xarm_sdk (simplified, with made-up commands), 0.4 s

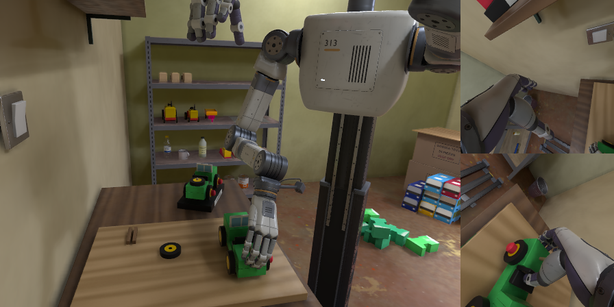R 432 -94 886, 13 -36 -92, 71 69 -17, 70, tips 16 5 125, 21 90 126, 4 90 125, -12 89 122, -28 88 109. L 620 -81 1386, 0 0 -100, -100 0 0, 96, tips 15 12 123, 21 -106 124, 4 -106 125, -13 -107 122, -28 -104 102. Base. Camera 1033 210 1351, -80 -51 -30, -55 84 3
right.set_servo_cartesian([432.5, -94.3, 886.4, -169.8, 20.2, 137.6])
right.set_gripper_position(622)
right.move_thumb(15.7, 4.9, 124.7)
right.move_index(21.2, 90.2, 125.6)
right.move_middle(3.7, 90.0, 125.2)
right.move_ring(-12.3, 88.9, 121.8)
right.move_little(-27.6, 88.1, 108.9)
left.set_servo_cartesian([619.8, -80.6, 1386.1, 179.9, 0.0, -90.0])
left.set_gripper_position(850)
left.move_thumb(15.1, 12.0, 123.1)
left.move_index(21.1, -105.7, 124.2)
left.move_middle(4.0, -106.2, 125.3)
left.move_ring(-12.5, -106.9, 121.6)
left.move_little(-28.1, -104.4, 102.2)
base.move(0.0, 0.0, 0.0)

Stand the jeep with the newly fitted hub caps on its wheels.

right.set_servo_cartesian([432.9, -94.8, 883.7, -169.8, 20.2, 137.6])
right.set_gripper_position(649)
right.move_thumb(15.7, 2.2, 124.4)
right.move_index(21.1, 93.3, 125.6)
right.move_middle(3.8, 93.0, 125.2)
right.move_ring(-12.4, 92.0, 121.8)
right.move_little(-27.6, 90.5, 108.4)
left.set_servo_cartesian([620.0, -80.4, 1386.3, 179.9, 0.0, -90.0])
